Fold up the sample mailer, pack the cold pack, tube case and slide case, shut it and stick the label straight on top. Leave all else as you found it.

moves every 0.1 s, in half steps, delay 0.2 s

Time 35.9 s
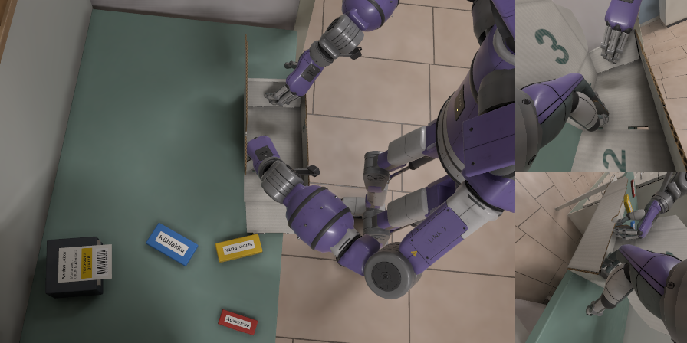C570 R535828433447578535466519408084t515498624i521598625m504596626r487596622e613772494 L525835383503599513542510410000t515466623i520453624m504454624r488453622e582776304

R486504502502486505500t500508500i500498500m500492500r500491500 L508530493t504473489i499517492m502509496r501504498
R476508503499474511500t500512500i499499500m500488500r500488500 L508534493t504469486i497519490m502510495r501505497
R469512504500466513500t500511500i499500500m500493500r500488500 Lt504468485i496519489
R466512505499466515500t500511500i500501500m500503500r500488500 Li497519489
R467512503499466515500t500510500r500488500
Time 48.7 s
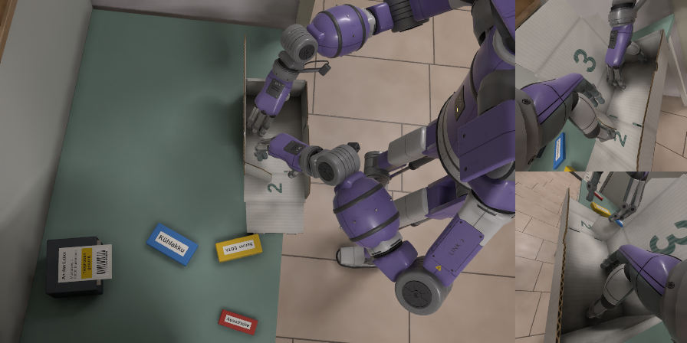C570 R528836413493600502450498413089t514494624i521598626m505597625r487599622e608791465 L532815374481598496575512435062t516497624i521422625m502420625r488418621e598781298

Rt503503501 L520496465507442495500i500483499m501482500r500485500
L520498465507442495500
Rt503504501i500500499m498506501 L517500468508444493500i500495499r500493500
Rm498507501 L513506471508444493500r500496500
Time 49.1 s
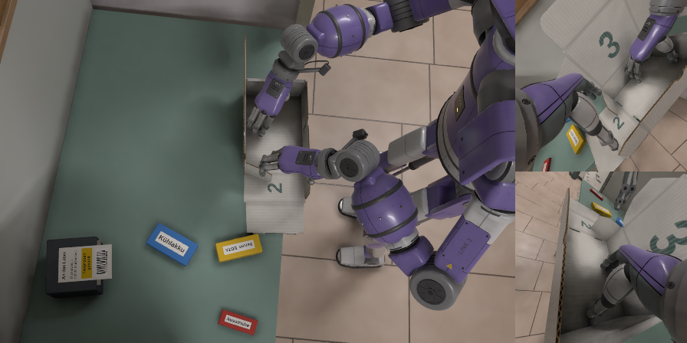C570 R528836413493600502450498413089t514494624i521598626m504597625r487599622e607791465 L537813366487599496595511472096t515512623i521397625m504397626r488398622e608787301

L508516475507446495500e525522538
Ri500501500m498507500 L506554480505456496500e533516528
L498588487502470496500e534512522
L474570498501486498500e505510521
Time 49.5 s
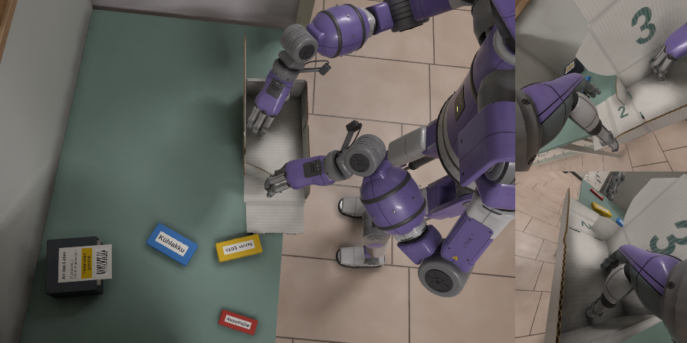C570 R528836413493600502450498413088t514495624i521598625m504598626r487599622e607791465 L540815360492600499599508512096t515512623i521395624m504394625r488393622e615792308

L450526510500498500500e470508523
R502520501502500496500 L445504528500508500500e455506526
Rt503504501 L457502543500514500500e457504527
L477502558500516500500e467504528
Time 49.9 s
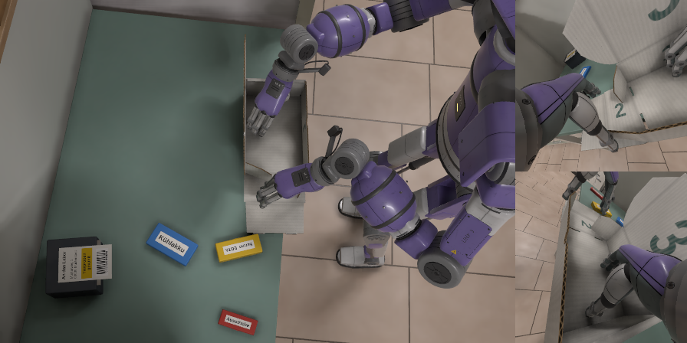C570 R528836413493600503450499413090t515495624i521599625m504599625r487599622e607791465 L534826361493600499598507521096t514513623i521395624m504394625r488393622e615794313

Rt503504501 L488500566500518500500
Rm499505501 L499500567500516500500t503500500
Ri500499500 L505502568500512500500
L506502571500510500500
